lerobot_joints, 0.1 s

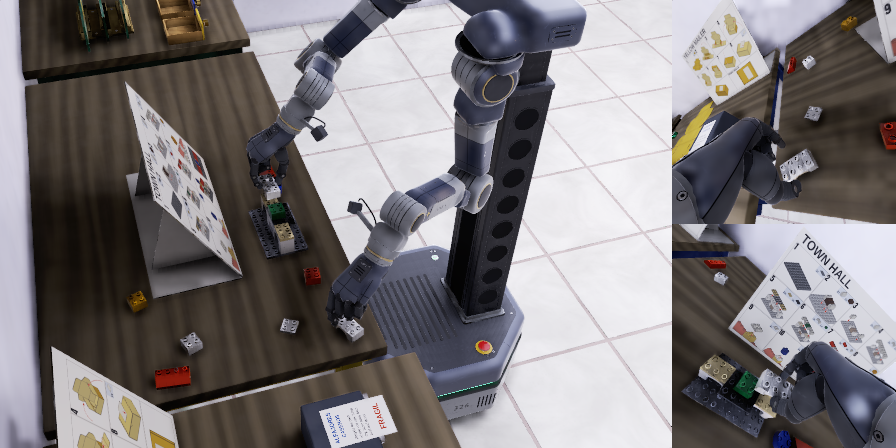R joints 7 44 -68 94 9 -89 59, 482 44 117, 3 1 -100, 99 10 3, 16, tips 15 24 124, 15 64 125, 7 45 63, -10 42 56, -22 42 51. L joints 3 1 34 110 7 -73 -12, 405 399 53, 2 1 -100, -91 -41 -3, 35, tips 15 -12 124, 15 -81 126, 6 -44 74, -10 -40 66, -22 -39 60. Torso joints 572. Base. Camera 732 1346 1243, -22 -69 -69, -96 29 1
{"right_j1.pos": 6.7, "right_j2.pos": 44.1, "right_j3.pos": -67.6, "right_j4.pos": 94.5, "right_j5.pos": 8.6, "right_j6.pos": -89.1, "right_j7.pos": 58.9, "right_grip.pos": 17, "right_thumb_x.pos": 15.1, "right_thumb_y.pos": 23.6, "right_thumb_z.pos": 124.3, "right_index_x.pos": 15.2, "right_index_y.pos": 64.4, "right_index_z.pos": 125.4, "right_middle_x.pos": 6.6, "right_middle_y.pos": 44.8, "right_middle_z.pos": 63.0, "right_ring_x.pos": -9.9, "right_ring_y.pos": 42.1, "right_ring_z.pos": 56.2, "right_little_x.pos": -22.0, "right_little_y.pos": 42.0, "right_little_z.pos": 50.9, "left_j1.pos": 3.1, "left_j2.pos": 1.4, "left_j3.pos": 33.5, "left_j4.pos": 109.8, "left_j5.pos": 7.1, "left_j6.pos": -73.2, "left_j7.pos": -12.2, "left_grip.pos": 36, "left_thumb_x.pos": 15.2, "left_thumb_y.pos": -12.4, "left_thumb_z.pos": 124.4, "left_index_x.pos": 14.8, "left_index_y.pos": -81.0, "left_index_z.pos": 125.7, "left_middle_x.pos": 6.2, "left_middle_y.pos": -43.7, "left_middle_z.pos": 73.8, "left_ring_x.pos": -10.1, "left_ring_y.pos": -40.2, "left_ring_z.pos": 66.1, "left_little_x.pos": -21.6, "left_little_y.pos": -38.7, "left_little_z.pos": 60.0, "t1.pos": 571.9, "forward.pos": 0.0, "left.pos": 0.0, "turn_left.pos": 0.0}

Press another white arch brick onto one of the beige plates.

{"right_j1.pos": 9.4, "right_j2.pos": 40.3, "right_j3.pos": -69.6, "right_j4.pos": 94.4, "right_j5.pos": 5.0, "right_j6.pos": -88.0, "right_j7.pos": 60.4, "right_grip.pos": 1, "right_thumb_x.pos": 17.0, "right_thumb_y.pos": 43.3, "right_thumb_z.pos": 119.5, "right_index_x.pos": 18.0, "right_index_y.pos": 46.8, "right_index_z.pos": 119.7, "right_middle_x.pos": 6.6, "right_middle_y.pos": 44.9, "right_middle_z.pos": 63.0, "right_ring_x.pos": -10.8, "right_ring_y.pos": 43.6, "right_ring_z.pos": 55.5, "right_little_x.pos": -21.4, "right_little_y.pos": 41.2, "right_little_z.pos": 51.4, "left_j1.pos": 3.2, "left_j2.pos": 1.5, "left_j3.pos": 33.6, "left_j4.pos": 109.6, "left_j5.pos": 7.2, "left_j6.pos": -73.1, "left_j7.pos": -12.4, "left_grip.pos": 36, "left_thumb_x.pos": 15.3, "left_thumb_y.pos": -12.5, "left_thumb_z.pos": 124.4, "left_index_x.pos": 14.9, "left_index_y.pos": -81.9, "left_index_z.pos": 125.6, "left_middle_x.pos": 6.3, "left_middle_y.pos": -43.3, "left_middle_z.pos": 73.2, "left_ring_x.pos": -10.1, "left_ring_y.pos": -40.3, "left_ring_z.pos": 66.4, "left_little_x.pos": -21.4, "left_little_y.pos": -38.6, "left_little_z.pos": 60.1, "t1.pos": 571.9, "forward.pos": 0.0, "left.pos": 0.2, "turn_left.pos": 0.0}
